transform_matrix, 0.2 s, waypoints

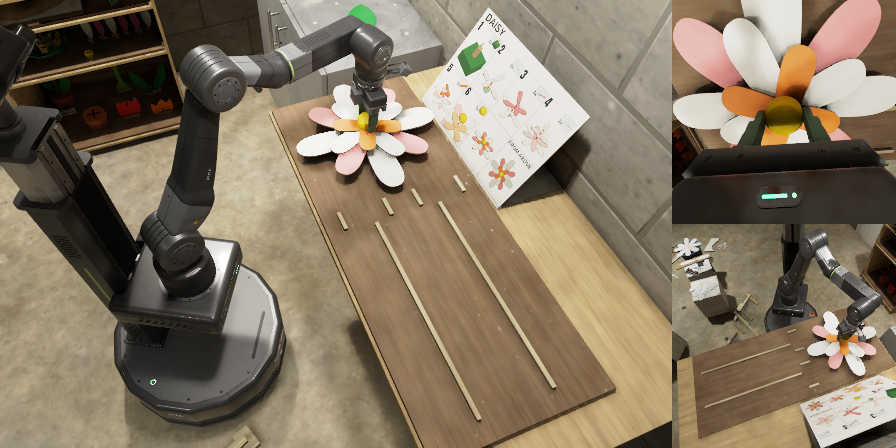R 493 362 909, 0 0 -100, 47 -88 0, 52. Base. Camera 541 -619 1873, -7 56 -83, 99 14 1
matrix: 0.883 0.470 0.003 0.493 0.470 -0.883 -0.001 0.362 0.003 0.002 -1.000 0.909; gripper: 0.052
base: 0.000 0.000 0.000

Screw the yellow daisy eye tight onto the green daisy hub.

matrix: 0.883 0.470 0.002 0.493 0.470 -0.883 0.000 0.362 0.002 0.001 -1.000 0.910; gripper: 0.042
base: 0.001 0.000 0.000
